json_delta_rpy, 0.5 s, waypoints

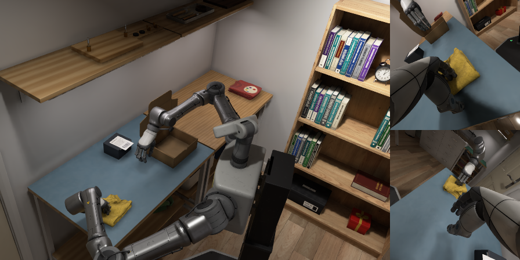R 534 -197 913, 0 0 -100, 25 97 0, 34, tips 14 26 135, 25 76 136, 6 76 136, -12 76 132. L 603 167 802, 0 -1 -100, 17 99 -1, 68, tips 12 -10 134, 25 -94 135, 6 -94 135, -12 -93 132. Base. Camera -13 1072 2161, 19 -78 -60, -94 -31 10

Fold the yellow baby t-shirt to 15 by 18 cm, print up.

{"right": {"position": {"x": 0.6, "y": 0.1, "z": -0.1}, "thumb": {"thumb_x": -0.3, "thumb_y": -0.2, "thumb_z": 0.0}, "index": {"index_x": -0.1, "index_y": 0.1, "index_z": 0.2}}, "left": {"position": {"x": 10.5, "y": 71.2, "z": -9.2}, "rotation": {"roll": -3.4, "pitch": 1.0, "yaw": 0.3}, "grip": 0.60, "thumb": {"thumb_x": -0.1, "thumb_y": 0.1, "thumb_z": 0.0}, "index": {"index_x": 0.1, "index_y": 6.6, "index_z": 0.9}, "middle": {"middle_x": 1.0, "middle_y": 4.9, "middle_z": 1.1}, "ring": {"ring_x": 0.0, "ring_y": 0.2, "ring_z": 0.0}}, "base": {"forward": 0.0, "left": 0.1, "turn_left": 0.0}}
